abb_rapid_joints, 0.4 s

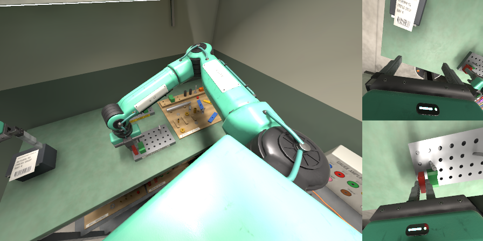R joints 96 27 -108 115 -92 74 -81, 476 -60 933, 1 0 -100, -19 -98 0, 16. L joints 98 48 -87 105 -82 97 -123, 566 239 1093, 0 0 -100, 0 -100 0, 110. Torso joints 652. Base. Head -40 48. Camera 116 -50 1441, 51 -43 -75, -64 -77 0
T_ROB_R: MoveAbsJ [96.5,26.9,-108.2,115.0,-91.7,73.9,-81.3], vmax, fine, tool0;
T_ROB_R: g_MoveTo 15.6;
T_ROB_L: MoveAbsJ [98.1,48.5,-86.8,105.2,-82.4,97.4,-122.6], vmax, fine, tool0;
T_ROB_L: g_MoveTo 110.0;
Set_torso [652.1];
Set_base [0.0,0.0,0.0];
Set_head [-39.8,48.3];

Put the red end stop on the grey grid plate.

T_ROB_R: MoveAbsJ [95.6,26.8,-108.8,114.6,-92.8,73.2,-81.2], vmax, fine, tool0;
T_ROB_R: g_MoveTo 0.0;
Set_base [-0.1,0.1,0.0];
